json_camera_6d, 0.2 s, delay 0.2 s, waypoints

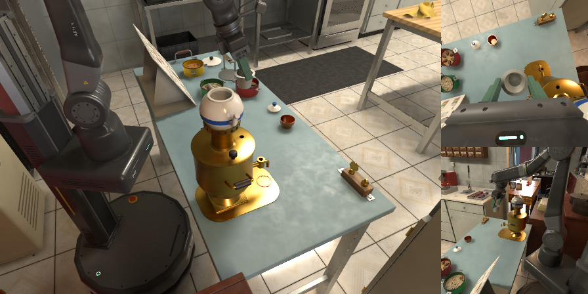R 69 -217 789, 36 64 68, 21 66 -72, 57. Camera 722, -4 -73 -68
{"arm": {"position": [0.069, -0.217, 0.789], "rotation": [0.910, -0.402, -0.103, 0.209, 0.659, -0.723], "gripper": 0.057}}

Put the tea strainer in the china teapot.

{"arm": {"position": [0.035, -0.219, 0.671], "rotation": [0.933, -0.240, -0.270, -0.039, 0.677, -0.735], "gripper": 0.052}}
